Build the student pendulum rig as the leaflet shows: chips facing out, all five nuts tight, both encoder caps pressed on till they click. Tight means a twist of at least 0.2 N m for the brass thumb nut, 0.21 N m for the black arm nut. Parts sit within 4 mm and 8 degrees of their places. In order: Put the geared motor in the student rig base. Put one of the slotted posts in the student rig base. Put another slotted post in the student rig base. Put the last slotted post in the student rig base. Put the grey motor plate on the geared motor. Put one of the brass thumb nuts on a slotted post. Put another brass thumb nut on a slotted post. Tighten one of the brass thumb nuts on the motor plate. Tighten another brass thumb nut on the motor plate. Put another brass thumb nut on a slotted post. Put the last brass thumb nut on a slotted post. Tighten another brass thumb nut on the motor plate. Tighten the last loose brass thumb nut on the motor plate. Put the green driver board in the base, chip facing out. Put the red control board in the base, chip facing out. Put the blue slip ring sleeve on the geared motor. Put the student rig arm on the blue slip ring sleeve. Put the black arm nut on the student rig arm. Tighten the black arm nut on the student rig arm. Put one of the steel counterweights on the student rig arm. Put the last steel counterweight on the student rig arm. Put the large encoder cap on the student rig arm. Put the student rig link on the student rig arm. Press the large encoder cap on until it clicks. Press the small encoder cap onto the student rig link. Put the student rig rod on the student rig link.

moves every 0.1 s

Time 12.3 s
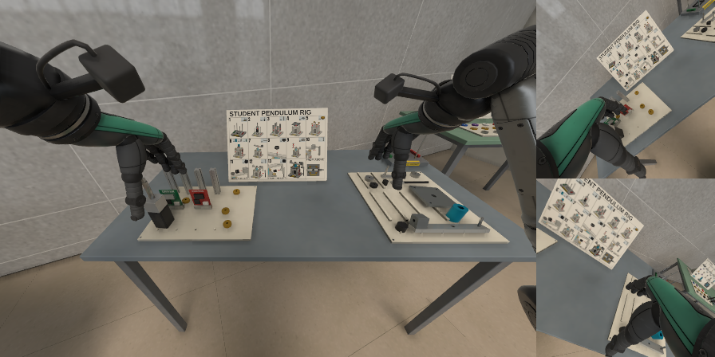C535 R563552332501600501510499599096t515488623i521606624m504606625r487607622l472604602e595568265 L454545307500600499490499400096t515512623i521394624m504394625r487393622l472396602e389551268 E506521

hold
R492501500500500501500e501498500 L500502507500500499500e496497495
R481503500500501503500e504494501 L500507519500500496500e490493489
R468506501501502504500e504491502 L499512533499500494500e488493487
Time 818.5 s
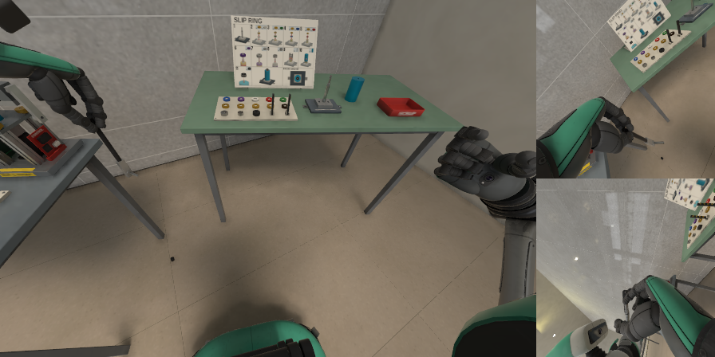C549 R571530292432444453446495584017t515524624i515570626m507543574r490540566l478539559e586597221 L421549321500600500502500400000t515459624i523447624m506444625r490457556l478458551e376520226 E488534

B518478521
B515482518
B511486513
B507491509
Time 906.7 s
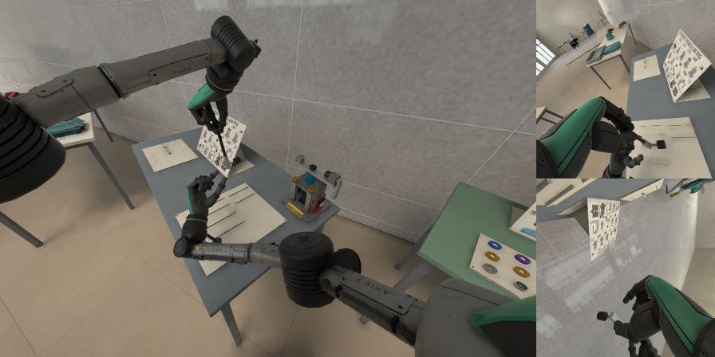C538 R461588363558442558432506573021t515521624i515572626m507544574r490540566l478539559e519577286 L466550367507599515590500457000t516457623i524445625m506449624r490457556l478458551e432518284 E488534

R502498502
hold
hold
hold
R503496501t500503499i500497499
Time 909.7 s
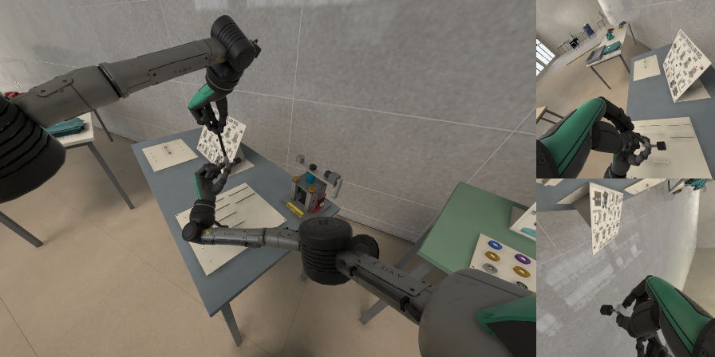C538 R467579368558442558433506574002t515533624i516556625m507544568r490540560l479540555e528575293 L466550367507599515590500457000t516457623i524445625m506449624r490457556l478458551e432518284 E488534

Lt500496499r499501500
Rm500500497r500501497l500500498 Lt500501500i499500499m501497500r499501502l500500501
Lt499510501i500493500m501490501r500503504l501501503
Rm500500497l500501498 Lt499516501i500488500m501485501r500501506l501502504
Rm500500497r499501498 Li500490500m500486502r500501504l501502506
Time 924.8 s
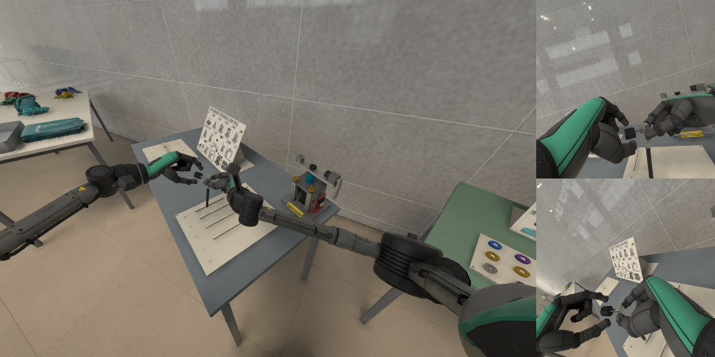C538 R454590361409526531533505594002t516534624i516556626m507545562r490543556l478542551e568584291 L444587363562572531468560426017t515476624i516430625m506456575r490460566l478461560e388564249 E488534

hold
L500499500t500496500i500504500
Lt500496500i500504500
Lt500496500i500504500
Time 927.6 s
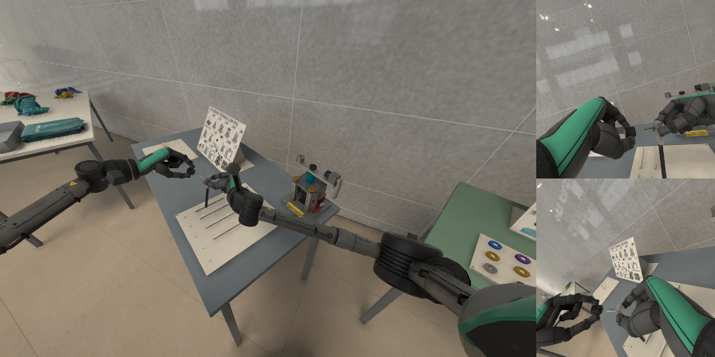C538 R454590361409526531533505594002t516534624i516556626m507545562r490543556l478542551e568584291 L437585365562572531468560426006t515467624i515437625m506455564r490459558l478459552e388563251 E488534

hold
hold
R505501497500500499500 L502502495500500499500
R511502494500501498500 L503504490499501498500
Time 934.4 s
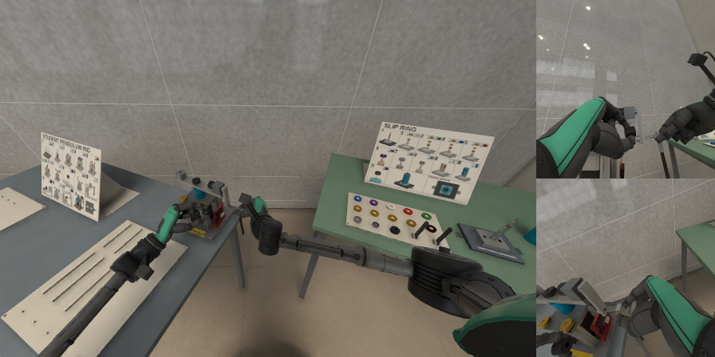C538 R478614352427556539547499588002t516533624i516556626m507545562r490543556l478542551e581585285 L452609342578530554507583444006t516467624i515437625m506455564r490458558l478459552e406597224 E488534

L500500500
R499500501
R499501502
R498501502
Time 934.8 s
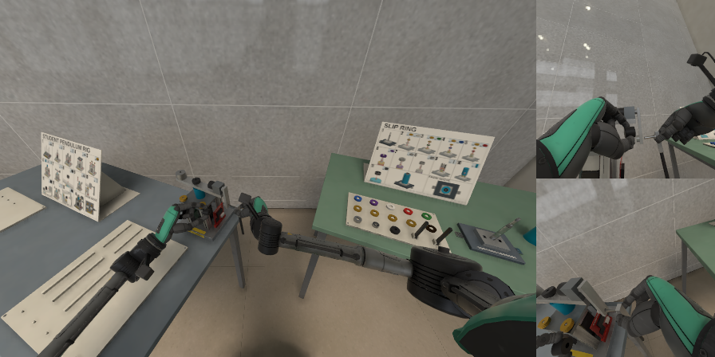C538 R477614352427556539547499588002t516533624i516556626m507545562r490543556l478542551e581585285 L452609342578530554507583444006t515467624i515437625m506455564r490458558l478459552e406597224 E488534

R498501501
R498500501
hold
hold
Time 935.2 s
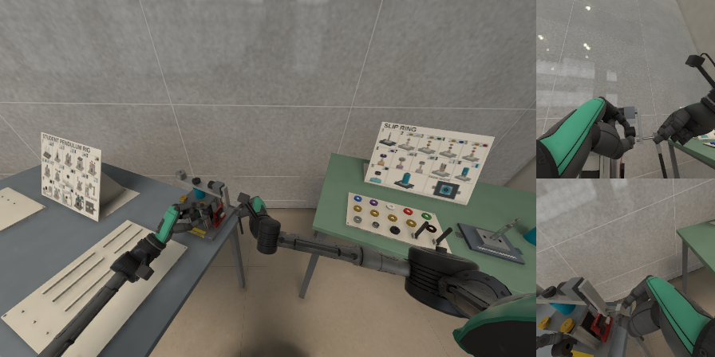C538 R477614353427556539547499588002t516533624i516556626m507545562r490543556l478542551e580585285 L452609342578530554507583444006t515467624i515437625m506455564r490458558l478459552e406597224 E488534

Lt502494498
hold
hold
R499500500
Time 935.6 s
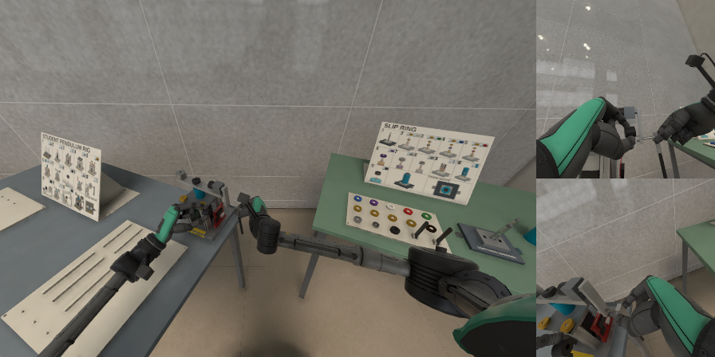C538 R477614353427556539547499588002t516533624i516556626m507545562r490543556l478542551e580585285 L452609342578530554507583444006t516468624i516438625m506455564r490458558l478459552e406597224 E488534

hold
R499499500
R499499501
hold
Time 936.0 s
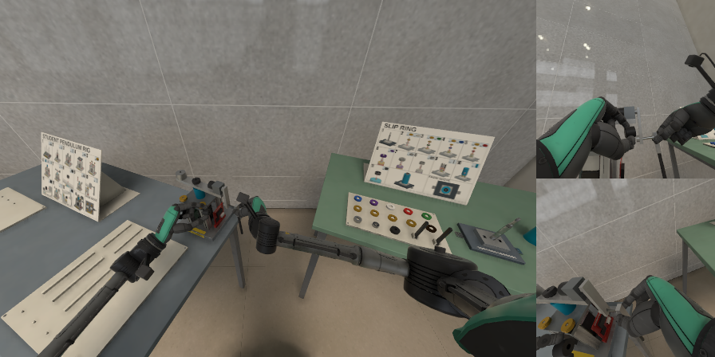C538 R476614353427556539547499588002t516533624i516556626m507545562r490543556l478542551e579586285 L452609342578530554507583444006t516468624i516438625m506455564r490458558l478459552e406597224 E488534

hold
R500499500
R499499500
hold
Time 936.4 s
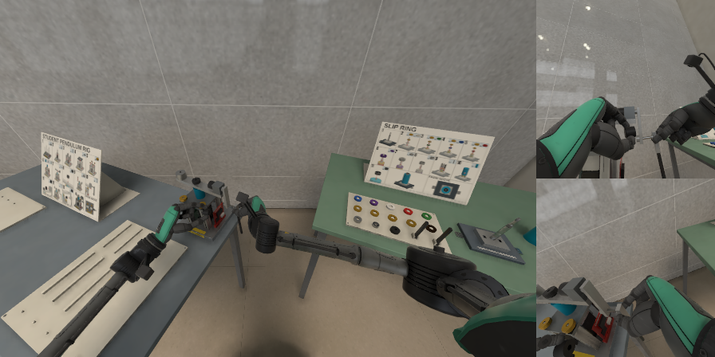C538 R476614353427556539547499588002t516533624i516556626m507545562r490543556l478542551e579586285 L452609342578530554507583444006t516468624i516438625m506455564r490458558l478459552e406597224 E488534

R499500500
Lt500493499
hold
hold
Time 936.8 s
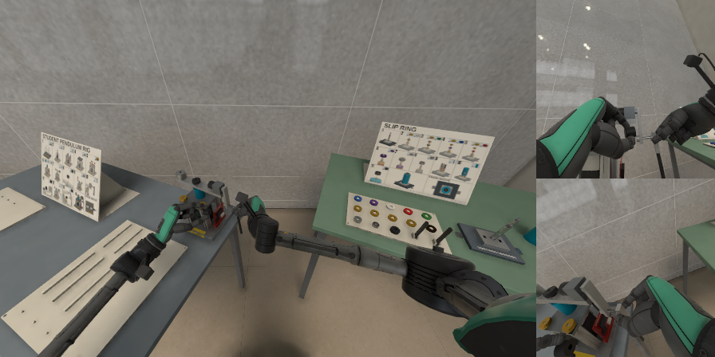C538 R476614353427556539547499588002t516533624i516556626m507545562r490543556l478542551e579586285 L452609342578530554507583444006t516468624i516438625m506455564r490458558l478459552e406597224 E488534

R500499500
hold
hold
R499500500501499501500
R498501501501499502500
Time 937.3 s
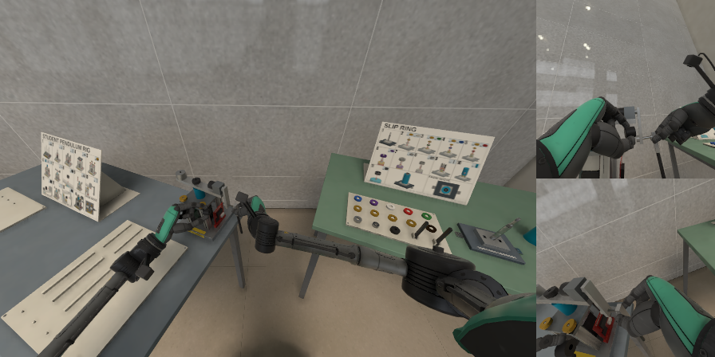C538 R475614353427556539546499589002t516533624i516556626m507545562r490543556l478542551e579586285 L452609342578530554507583444006t516468624i516438625m506455564r490458558l478459552e406597224 E488534

R498502501502500503500
R497502501502500504500
R497502502501500504500
R496500502501499503500
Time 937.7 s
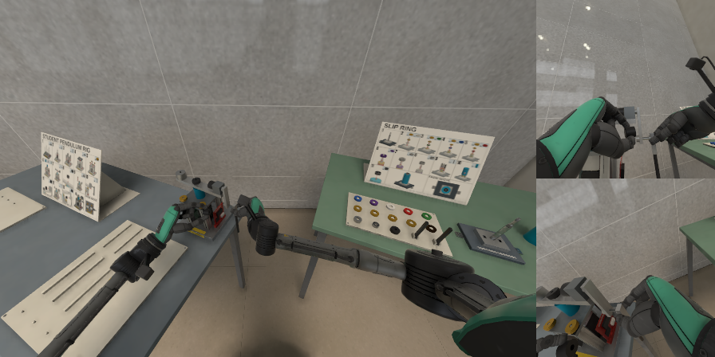C538 R474615354424551540546499589002t516533624i516556626m507545562r490543556l478542551e578587284 L452609342578530554507583444006t516468624i516438625m506455564r490458558l478459552e406597224 E488534

R496500502
R495500502501500501500
R494500502e495499503
R495500502
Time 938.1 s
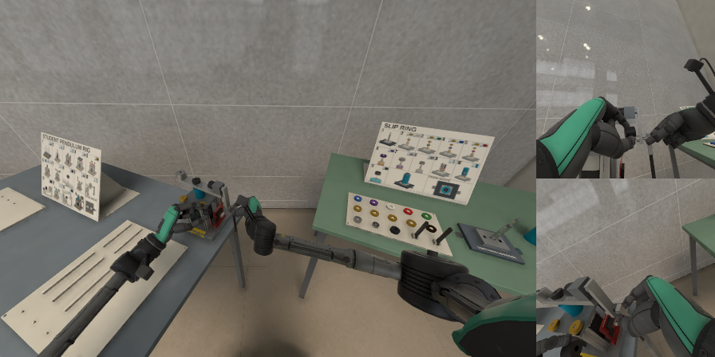C538 R472615355423549540546499589002t516533624i516556626m507545562r490543556l478542551e577587285 L452609342578530554507583444006t516468624i516438625m506455564r490458558l478459552e406597224 E488534

R496499502
R496499502
R497499501
hold
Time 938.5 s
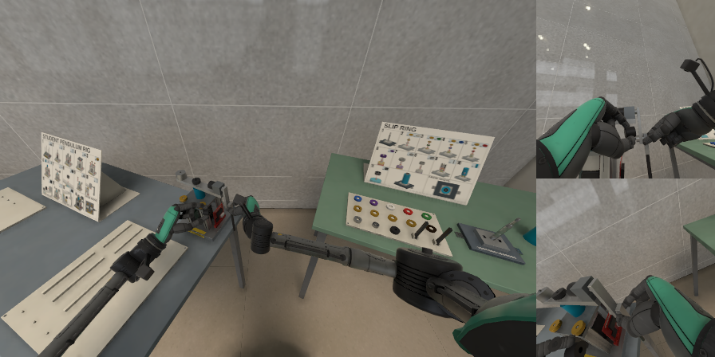C538 R470615356423549540546499589002t516533624i516556626m507545562r490543556l478542551e575587285 L452609342578530554507583444006t516468624i516438625m506455564r490458558l478459552e406597224 E488534

R500500500
hold
hold
L499499501499501501500
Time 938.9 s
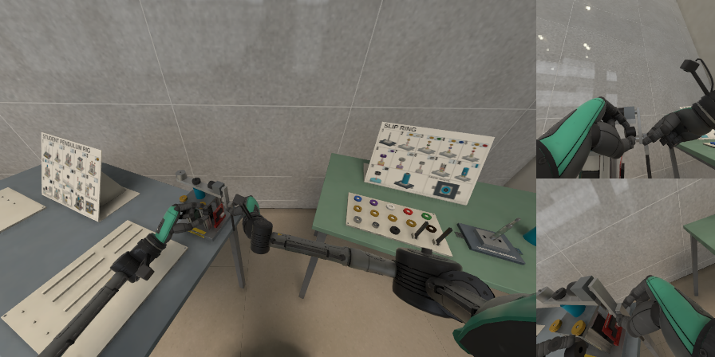C538 R470615356423549540546499589002t516533624i516556626m507545562r490543556l478542551e575587285 L452609342578530554507583444006t515468624i516438625m506455564r490458558l478459552e406597224 E488534

L497499502497502502500
R499499498 L496499503496504503500
R498499496 L495498504495505503500
R497499494 L494497506493507504500
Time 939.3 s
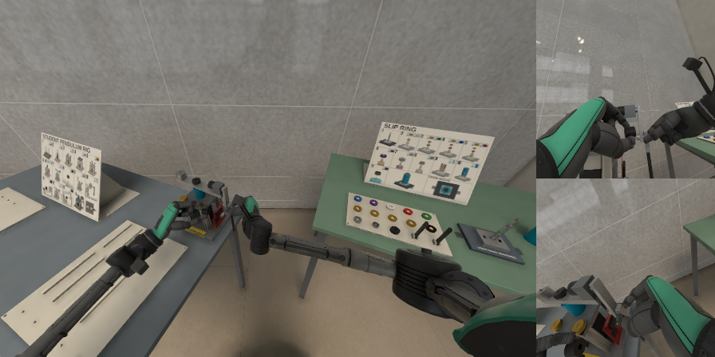C538 R470615355423550540546499589002t516533624i516556626m507545562r490543556l478542551e575588285 L450609343580536549501580439006t515468624i516438625m506455564r490458558l478459552e402593226 E488534

R496499492 L494497507491508506500
R495498490 L496497507491508506500
R494496488 L497497508491507506500
R494495487 L499497508491507506500
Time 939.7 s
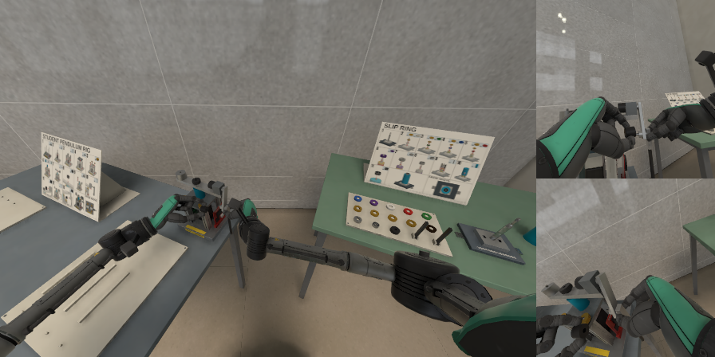C538 R468614351423550540546499589002t516533624i516556626m507545562r490543556l478542551e574589284 L449609345581548534488571430006t515468624i516438625m506455564r490458558l478459552e395585234 E488534

R494494488 L499497508491508506500
R495493489 L501497507492507506500
R495492489 L501498506494505505500
R496492490e498499502 L502499503495504504500
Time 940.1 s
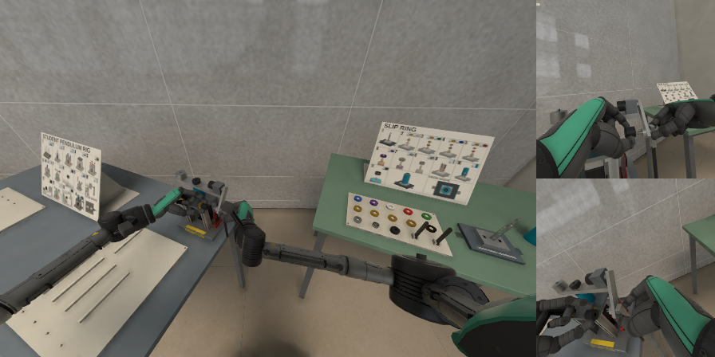C538 R466611346423549540546499589002t516533624i516556626m507545562r490543556l478542551e573590283 L448608348580557520475561425006t515468624i516438625m506455564r490458558l478459552e392578241 E488534

R496493492 L502499502496503502500
R497495495
R498496497
hold
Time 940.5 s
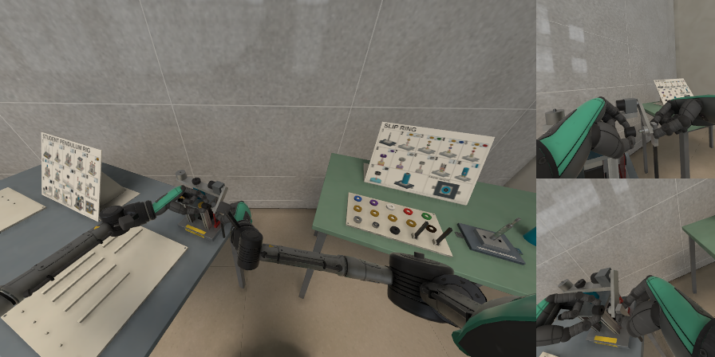C538 R464609344423549540546499589002t516533624i516556626m507545562r490543556l478542551e572590284 L449608348579559516472558423006t515468624i516438625m506455564r490458558l478459552e392576244 E488534

hold
hold
L502499500500500501500
L503500500
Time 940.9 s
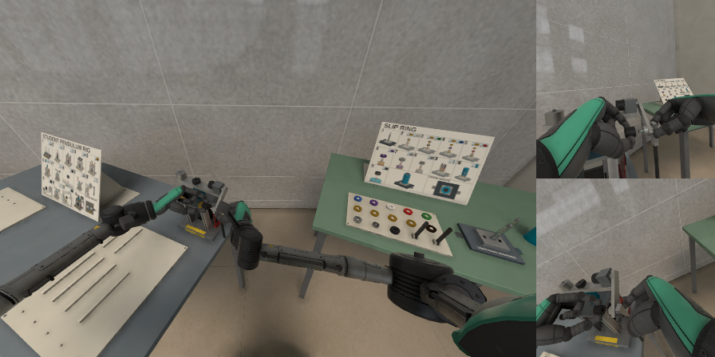C538 R464609344423549540546499589002t516533624i516556626m507545562r490543556l478542551e572590284 L449608348579560516472558423006t515468624i516438625m506455564r490458558l478459552e392576244 E488534

L504500500501500502500
Rt502524490 L504500500
L503499500
L502500500
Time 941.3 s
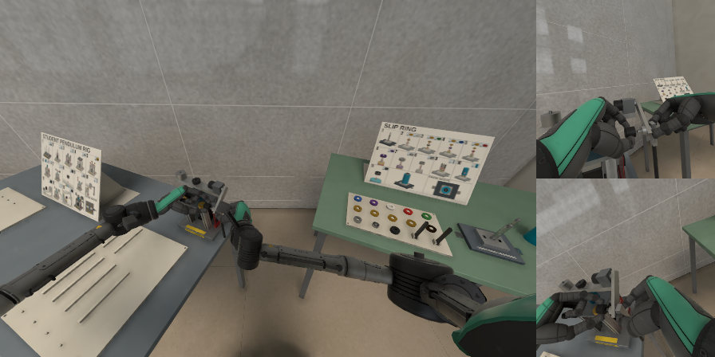C538 R464609344423549540546499589002t516533624i516556626m507545562r490543556l478542551e572590284 L451608348578561516471558424006t515468624i516438625m506455564r490458558l478459552e392576244 E488534

hold
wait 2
L500499499
hold
L501500499
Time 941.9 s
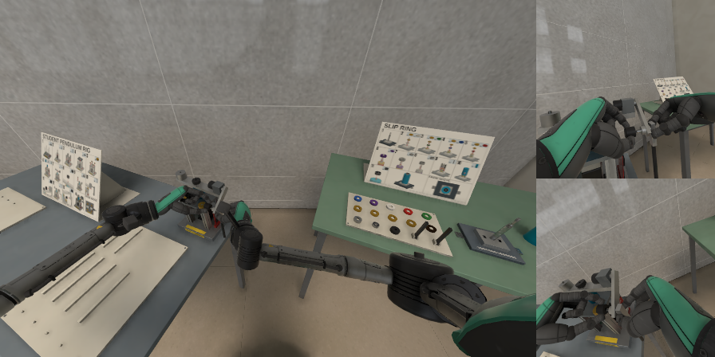C538 R464609344423549540546499589002t516534624i516556626m507545562r490543556l478542551e572590284 L451608348578561516471558424006t515468624i516438625m506455564r490458558l478459552e392576244 E488534

L501500499
L501500498
hold
hold
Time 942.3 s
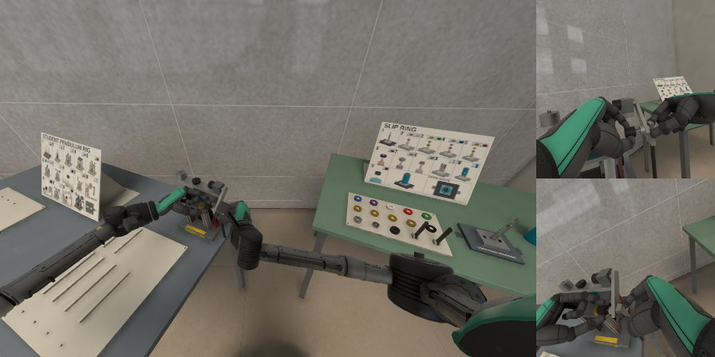C538 R464609344423549540546499589002t516534624i516556626m507545562r490543556l478542551e572590284 L451609348578561516471558424006t515468624i516438625m506455564r490458558l478459552e392576243 E488534

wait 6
L501499500
L502499499
L502500499
hold
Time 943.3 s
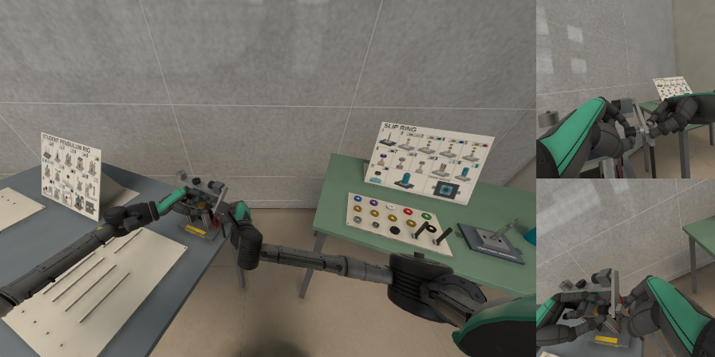C538 R464609344423549540546499589002t516534624i516556626m507545562r490543556l478542551e572590284 L452609348578561516471558424006t515468624i516438625m506455564r490458558l478459552e392576243 E488534

L501500499
hold
L502499499
L502499499
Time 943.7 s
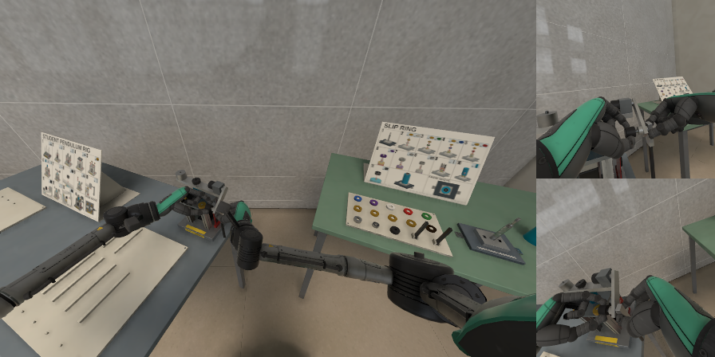C538 R464609344423549540546499589002t516534624i516556626m507545562r490543556l478542551e572590284 L452608347578561516471558424006t515468624i516438625m506455564r490458558l478459552e392576243 E488534

hold
hold
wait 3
L501500499
hold
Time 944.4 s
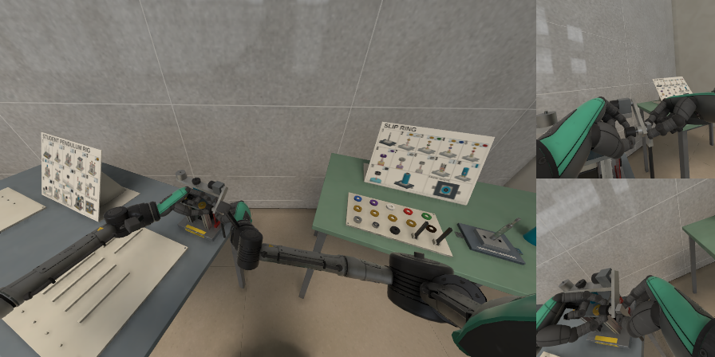C538 R464609344423549540546499589002t516534624i516556626m507545562r490543556l478542551e572590284 L453609347578561516471558424006t515468624i516438625m506455564r490458558l478459552e391576243 E488534

L502500499
R499499500
L501500499
L501499499
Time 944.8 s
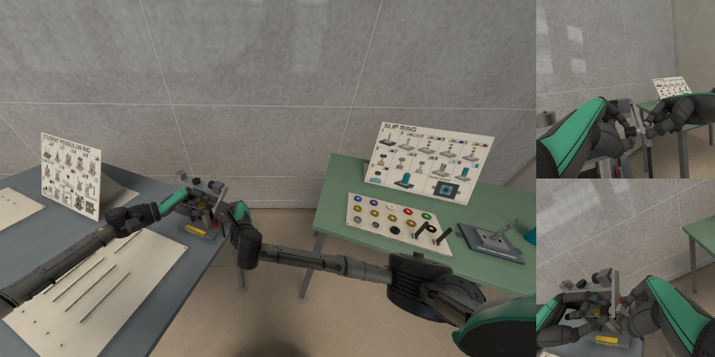C538 R464609344423549540546499589002t516533624i516556626m507545562r490543556l478542551e572590284 L453609347578561516471558424006t515468624i516438625m506455564r490458558l478459552e391576243 E488534

hold
hold
hold
Lt501487496i501511497m500500501
Lt502480493i502517494
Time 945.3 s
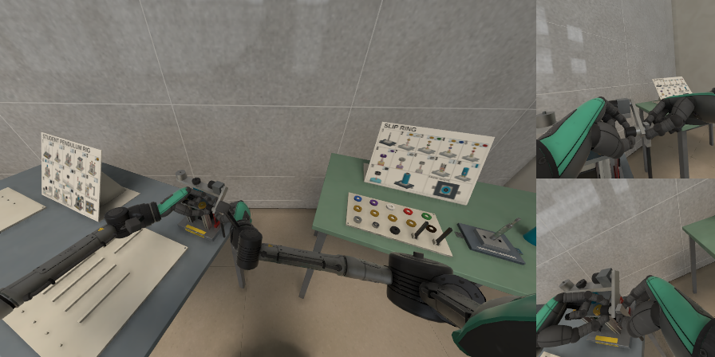C538 R464609344423549540546499589002t516533624i516556626m507545562r490543556l478542551e572590284 L453608347578561516471558424006t515467624i515438625m506455564r490458558l478459552e391576243 E488534

Lt502480493i503518494m500500499r500499499
hold
Li503519493l500499499
Lm500500499r500500499
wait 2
R499500500 L501500500
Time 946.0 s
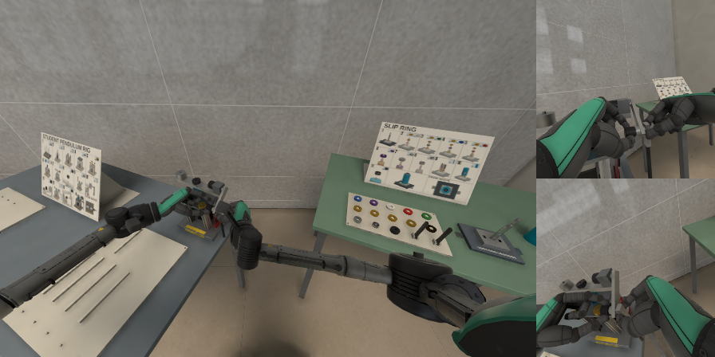C538 R464609344423549540546499589002t516533624i516556626m507545562r490543556l478542551e572590284 L453608347578561516471558424005t516467624i515438625m507455563r490457556l478458551e391576243 E488534

L502500499
hold
R499499500 L503500498
R498499501
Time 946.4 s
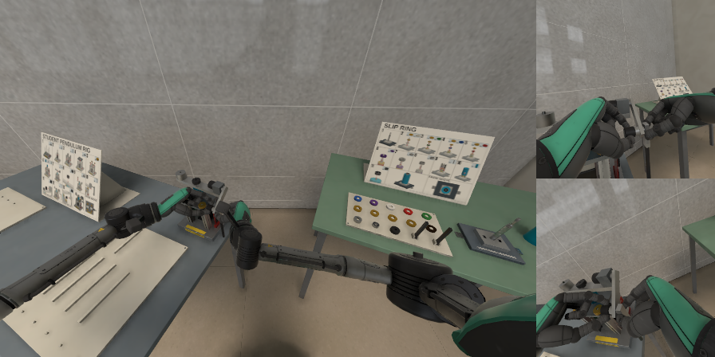C538 R464609344423549540546499589002t515534624i516556626m507545562r490543556l478542551e572590284 L454608346578561517471558424005t515467624i515438625m507455563r490457556l478458551e391576242 E488534

L503500498
hold
R498499500
hold
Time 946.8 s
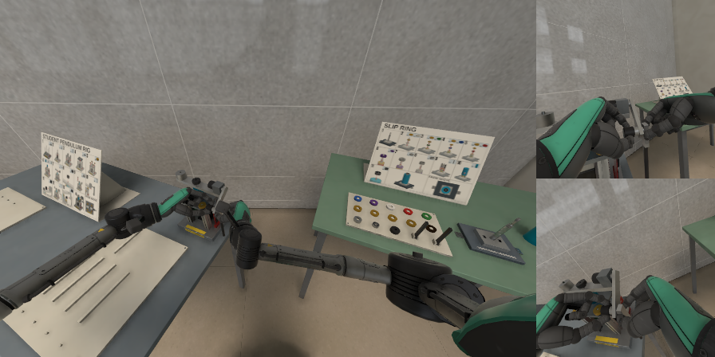C538 R464609344423550540546499589002t515534624i516556626m507545562r490543556l478542551e572590284 L454608346578561517471558424004t514466624i515438625m507455563r490457556l478458551e391576242 E488534

hold
L503500499t505477491i504522491
R497499501 L504500498t505476491i504523491
L505500498501501500500
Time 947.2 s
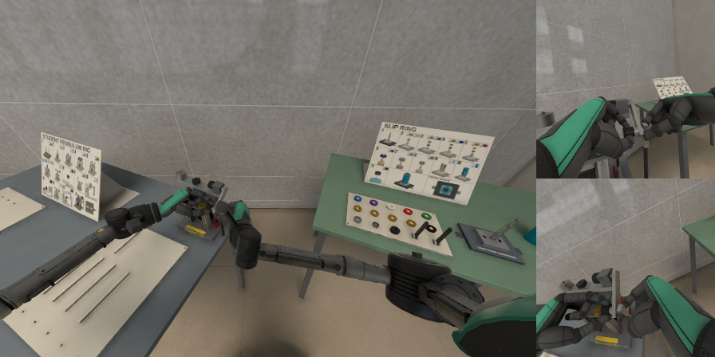C538 R464609344423550540546499589002t514534624i516556626m507545562r490543556l478542551e571590284 L454608346578561517471558424004t513466624i515438625m507455563r490457556l478458551e391576242 E488534

R496499501
L505501498500501500500t506476491
R496499501
R496499501t505524491 L505500498
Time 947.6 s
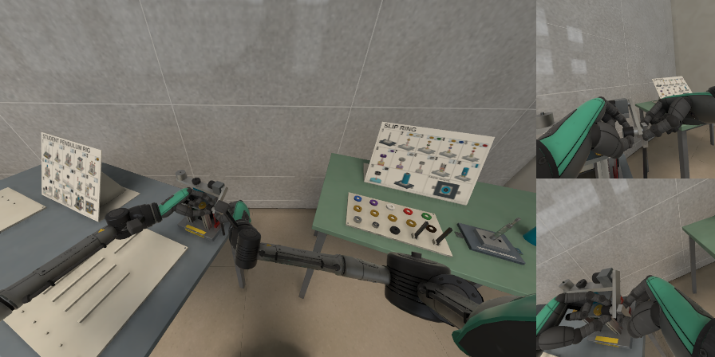C538 R463609344423550540546499589002t514534624i516556626m507545562r490543556l478542551e571590284 L454608346577561517471558424004t513466624i515438625m507455563r490457556l478458551e391576242 E488534

hold
Lt507476490
hold
hold
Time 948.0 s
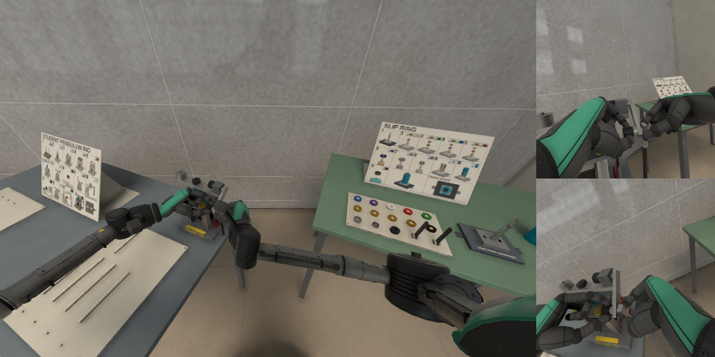C538 R463609345423550540546499589002t514534624i516556626m507545562r490543556l478542551e571590284 L454608346577561517471558424003t513465624i515438625m507455563r490457556l478458551e391576242 E488534

hold
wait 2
R498499500 L503500499t508477491
L502500500
R499500500t506524491 L501500501
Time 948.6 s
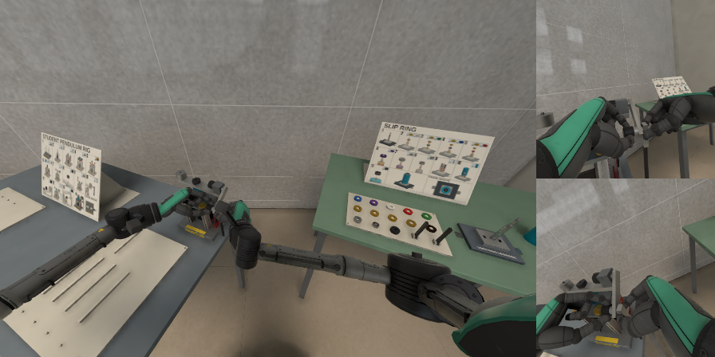C538 R464609344423550540546499589002t515533624i516556626m507545562r490543556l478542551e571590284 L454608346577561517471558424004t515466624i515438625m507455563r490457556l478458551e391576242 E488534

R500500500 L500500501
R500500499 L499500501
R500500499
L499499501
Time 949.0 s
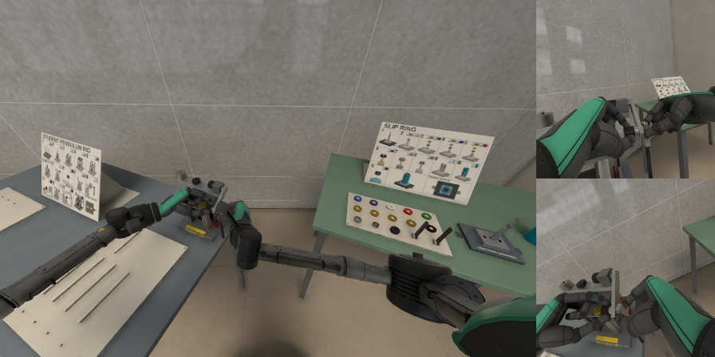C538 R464609344423549540546499589002t517533624i516556626m507545562r490543556l478542551e572590284 L454609346578561516470558424004t517466624i516438625m507455563r490457556l478458551e391576243 E488534

R501500499 L498499501
hold
hold
Rt502524491
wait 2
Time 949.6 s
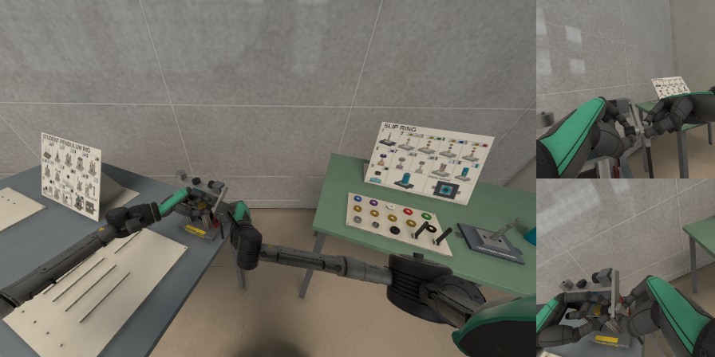C538 R464609344423549540546499589002t517533624i516556626m507545562r490543556l478542551e572590284 L453609347578561516470558424004t517466624i516438625m507455563r490457556l478458551e391576243 E488534

R500500500 L500499500t503476490
L501499500t502482493i503518493
Lt501494498i501506498
Lt501501500i500499500
